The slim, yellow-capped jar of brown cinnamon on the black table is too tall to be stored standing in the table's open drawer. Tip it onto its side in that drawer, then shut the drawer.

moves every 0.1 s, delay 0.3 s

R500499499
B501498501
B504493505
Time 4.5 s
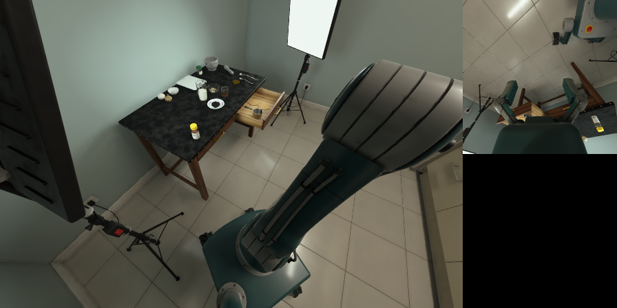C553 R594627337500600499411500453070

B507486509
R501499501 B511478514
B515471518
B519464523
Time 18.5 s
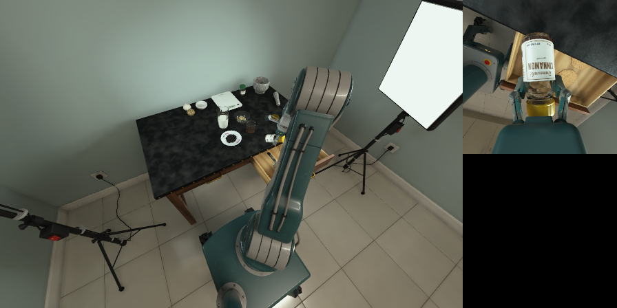C553 R559654387490599507561500579041

R544509508509514507500
R544510508510514506500
R544512508510514506500
R542515508510514505500
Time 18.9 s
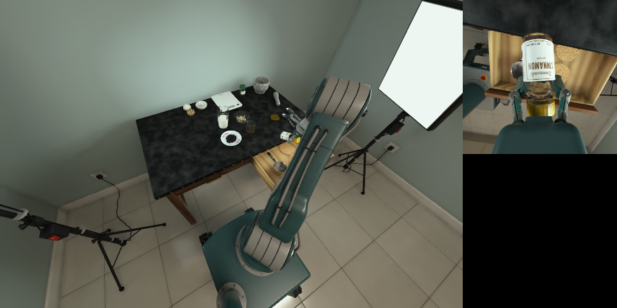C553 R580658391481596521577501564041

R541517507510514505500
R540519507510514504500
R538520507510514503500
R533520506510513502500
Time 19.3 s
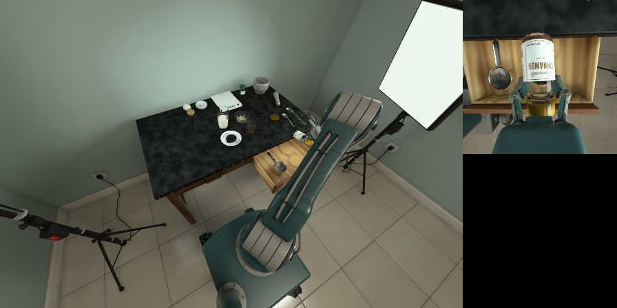C553 R600665395479590539588501547041

R524515504508509502500
R515509503505506501500
R506503501
hold
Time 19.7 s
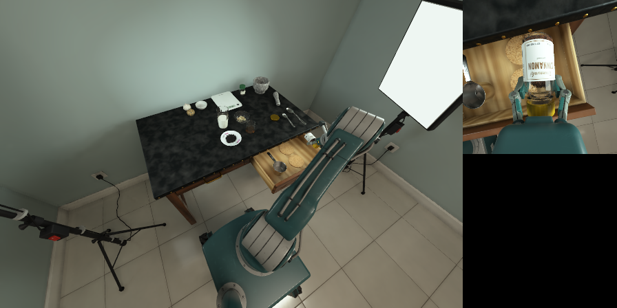C553 R616674398484582555596501527041

hold
hold
hold
hold
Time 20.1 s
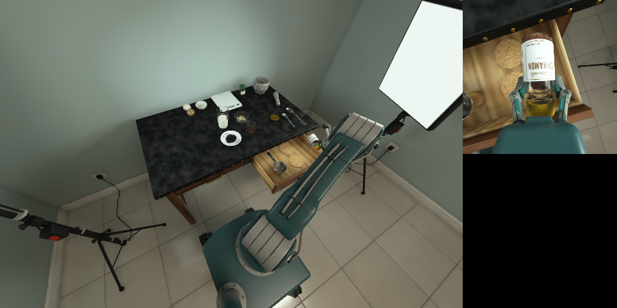C553 R621677399486579560598501522041

R498498499501500500500
R497498499
hold
hold
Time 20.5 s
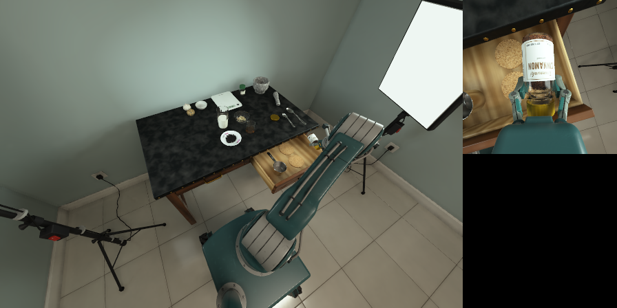C553 R620677399486579560598500522041

hold
hold
R500503501
R500509502
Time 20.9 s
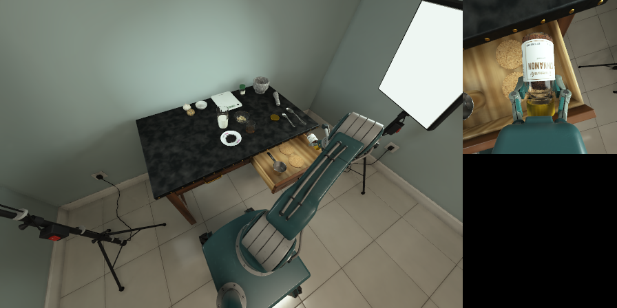C553 R620677399486579560598500522041

R500518504
R500525506
R499528508
R498529508
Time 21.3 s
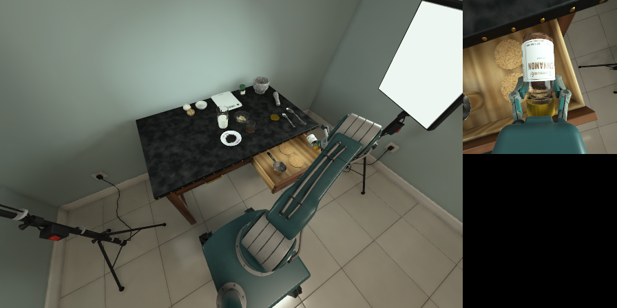C553 R620680399486579560597500522041

R497529509
R497528510
R497525508
R498520506
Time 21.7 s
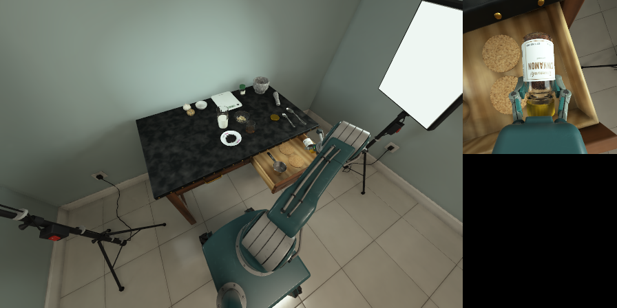C553 R620693403486579560597501522041

R499514504
R499508503
R499504502
R499502500
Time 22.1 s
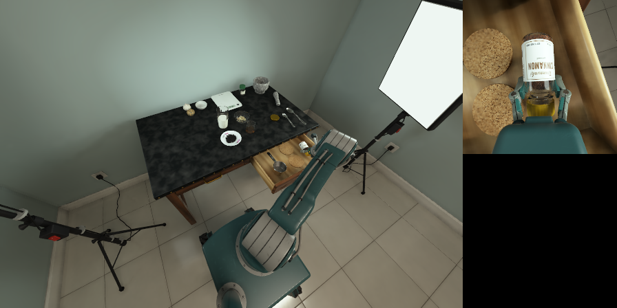C553 R619705407486579560597501522041

hold
R499499499
hold
hold
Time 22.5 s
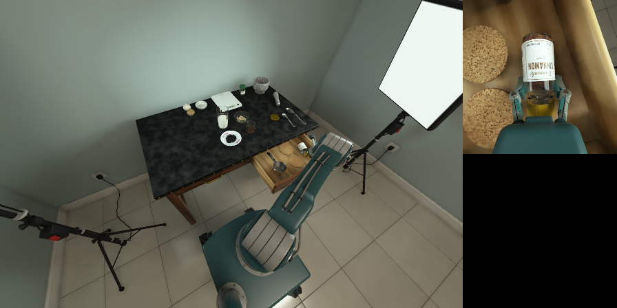C553 R618708408486579560597500522041

R499499499500500500519
hold
hold
R500498500
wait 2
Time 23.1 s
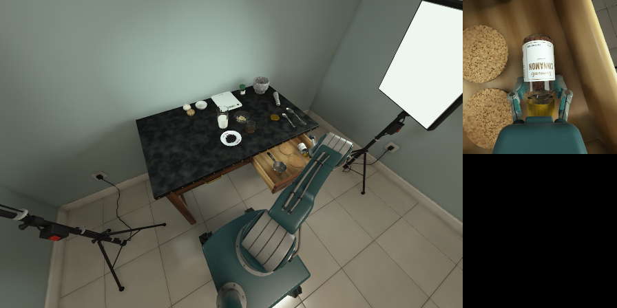C553 R618708408486579560597500522050

R500495498
R500489496
R501480493
R502471490
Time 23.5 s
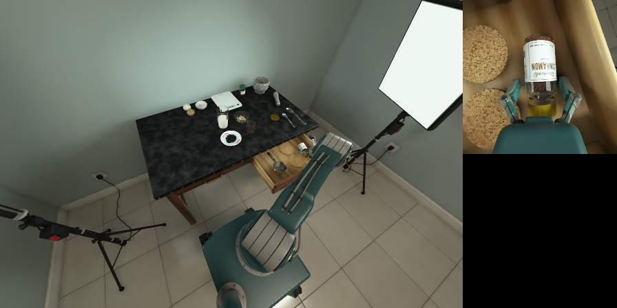C553 R618708408486579560597500522060

R503463487
R503456484502499500500
R505455478504497501493
R508459471506496502500
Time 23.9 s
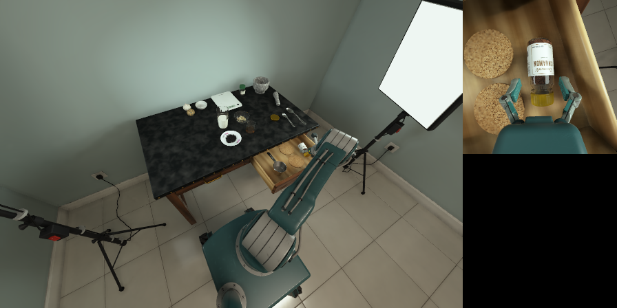C553 R619703406486579560598500522060

R513468463508496502482
R516480457510495503500
R518489453511494504481
R518496453511494504500
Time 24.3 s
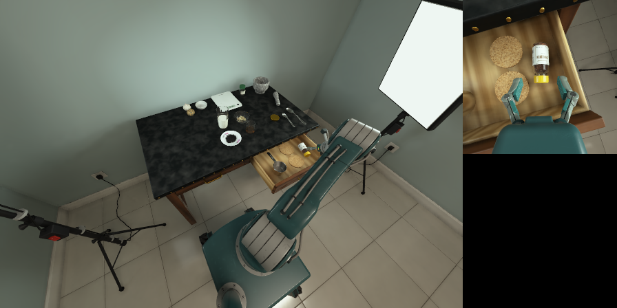C553 R622683396483575564597500525053

R517503453511493504479
R516511454512493504500
R512522461512493505486
R506535473512494505500
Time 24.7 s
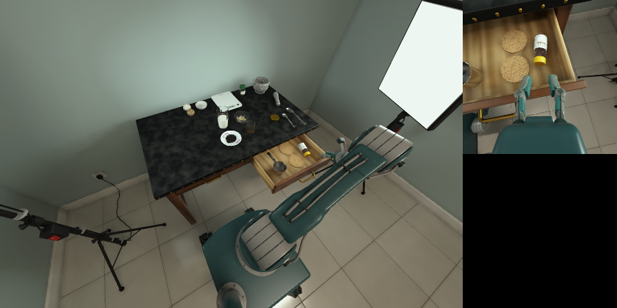C553 R628677380476565572595500532028

R500541487510495505494
R495539499508496504500
R493530506505497502500
R493517508503498501500
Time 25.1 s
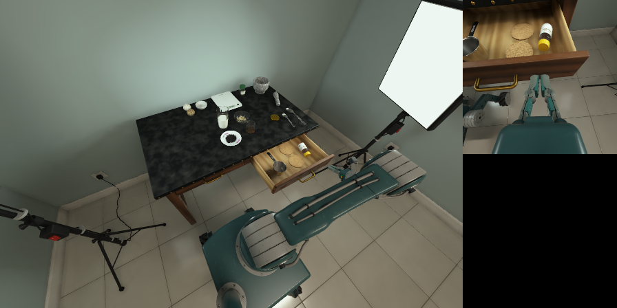C553 R634685362464549579591500541003

R496506506
R498501502
hold
hold
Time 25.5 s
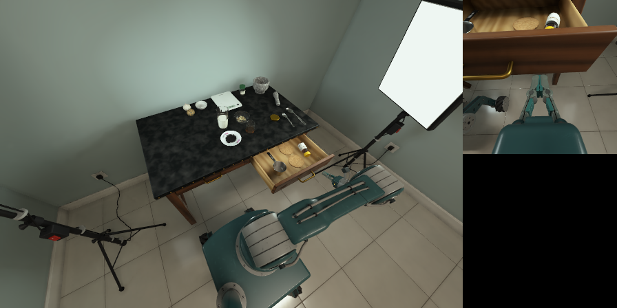C553 R632701362457538582589500547000

hold
hold
R500498500
hold
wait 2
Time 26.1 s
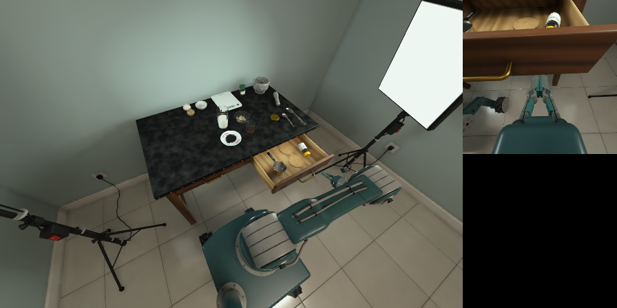C553 R631701363457538582589500547000

R498499503
R495499506
R493499510501500500500
R491498514
R488499519
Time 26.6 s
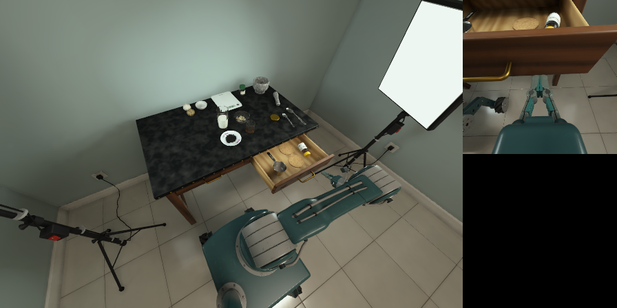C553 R631701363457538582589500547000

R486499523
R483499530
R479498538
R477498541
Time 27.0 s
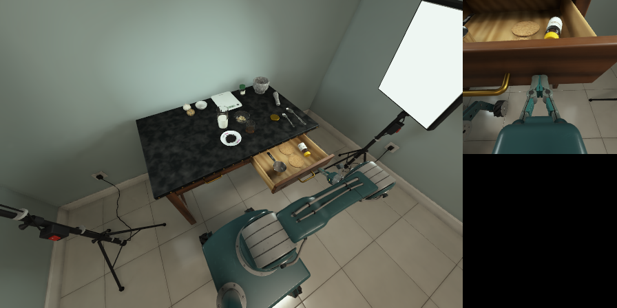C553 R628701370457537582588500547000

R477498540
R478498539
R477498540
R478498539
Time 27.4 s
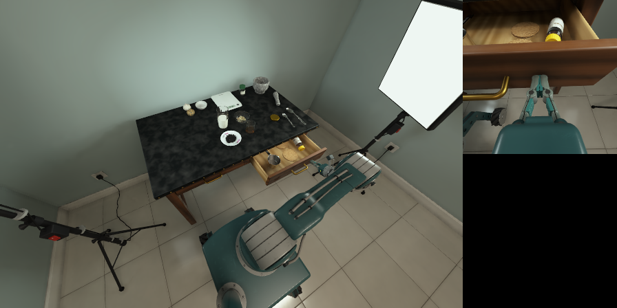C553 R620701385457537582588500547000

R478498539
R478498539
R478497538
R483497530
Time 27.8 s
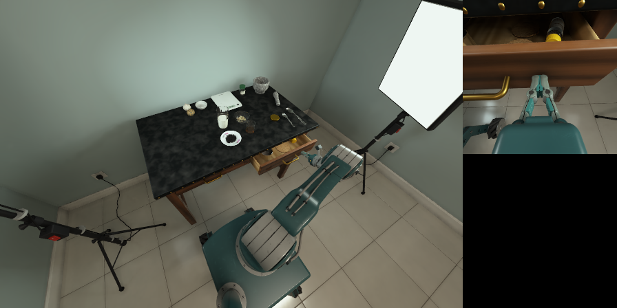C553 R611701402457537582588500547000

R488498520
R492498513501500501500
R493498510
R495498508500500500500
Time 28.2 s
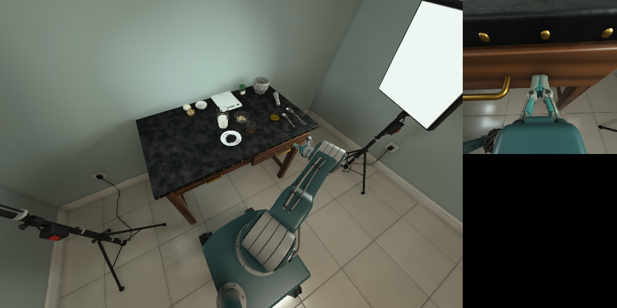C553 R602701418457538582588500547000

R495498508
R495498507
R496498505
hold
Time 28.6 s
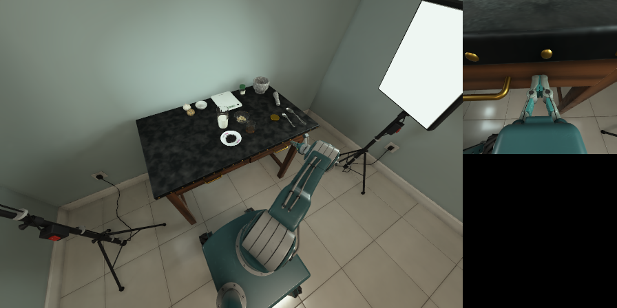C553 R599701423457537582588500547000

hold
hold
R501498497
R505497489500500500515
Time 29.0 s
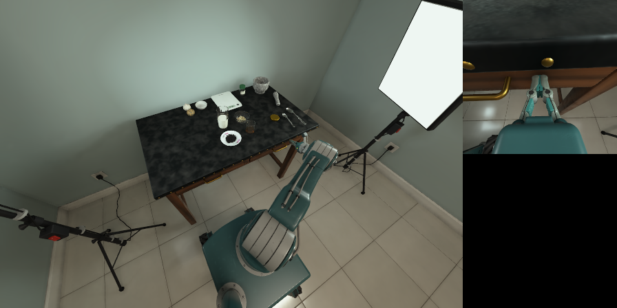C553 R599701425457537582589500547000

R512494476
R518488466500500500540
R519483463500500500540
R518481465500499500538
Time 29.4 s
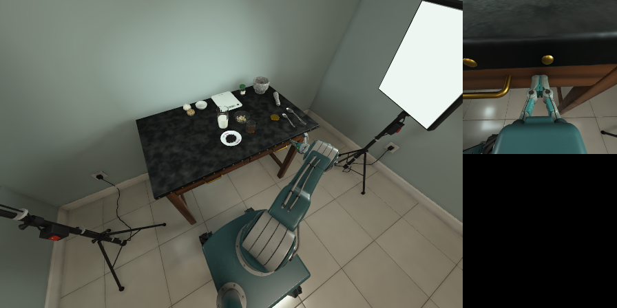C553 R599701423457537582589500547001

R514484472
R509489481500500500500
R504493491
R501497497
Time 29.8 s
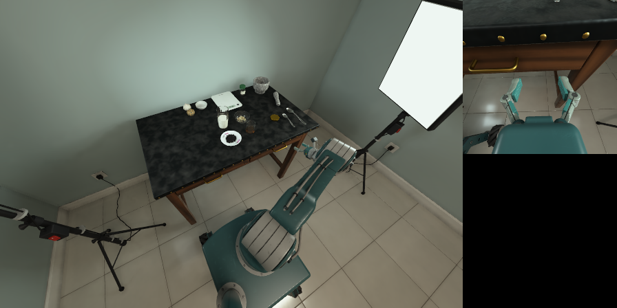C553 R607695408457537582588500547065

hold
hold
R499498499
hold
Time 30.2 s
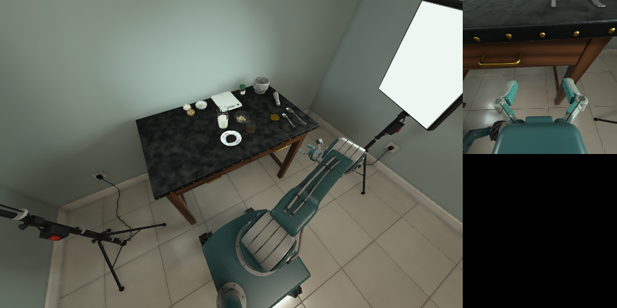C553 R610693404457537582588500547070

hold
hold
hold
hold
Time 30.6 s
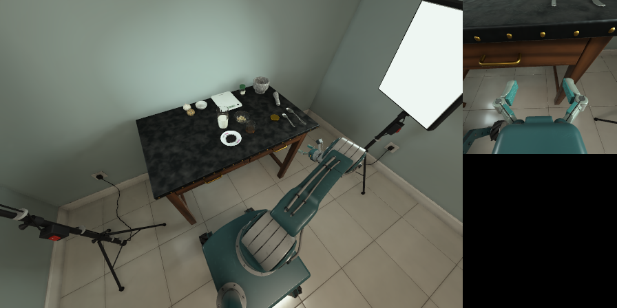C553 R610693404457537582588500547070

hold
hold
hold
hold
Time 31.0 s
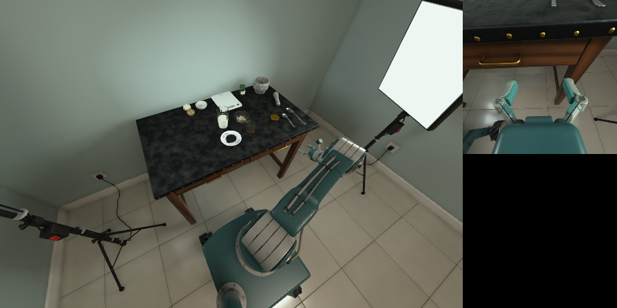C553 R610693404457537582588500547070

done
